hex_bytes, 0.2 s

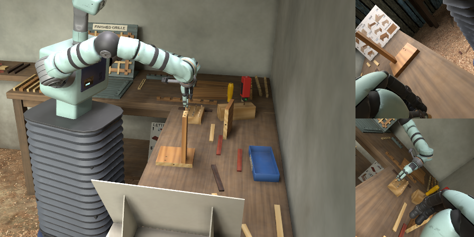R 49 610 1542, 3 99 12, 24 -12 96, 45, tips 13 10 104, 18 68 106, 4 67 105. L 55 788 1916, 0 100 -2, 16 2 99, 0, tips 13 -34 104, 18 -43 105, 4 -46 105. Base. Camera 893, 1 41 91, 100 -2 0

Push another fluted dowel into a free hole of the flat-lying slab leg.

80080080080080080072F8008008008008008008008008008225C483181180573AFFF800800800800800800800800800800800800
